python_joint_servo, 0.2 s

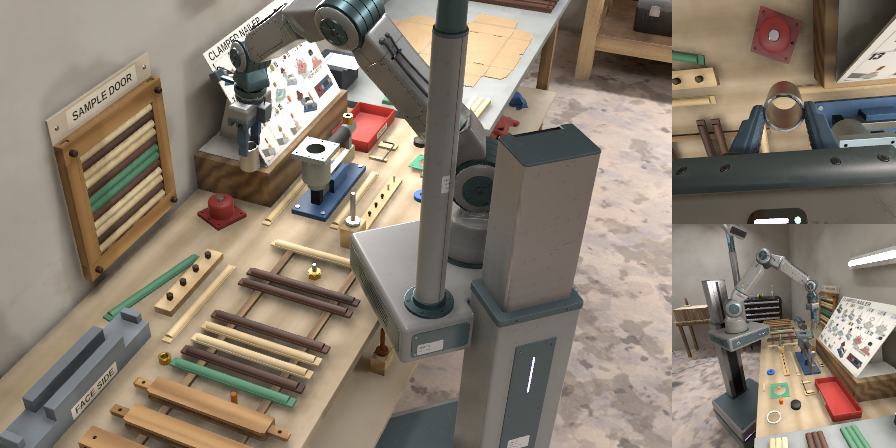R joints -65 36 -35 98 28 49 -30, 479 349 212, 6 7 -100, 74 -67 0, 42. Torso joints 532. Base. Camera -1114 654 1179, 77 -24 -59, -31 -95 -1
arm.servo_j([-1.128, 0.625, -0.610, 1.712, 0.487, 0.860, -0.518])
arm.gripper.move(0.042)
torso.move(0.532)
base.move(0.000, 0.000, 0.000)

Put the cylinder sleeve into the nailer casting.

arm.servo_j([-1.087, 0.534, -0.633, 1.786, 0.440, 0.870, -0.574])
arm.gripper.move(0.032)
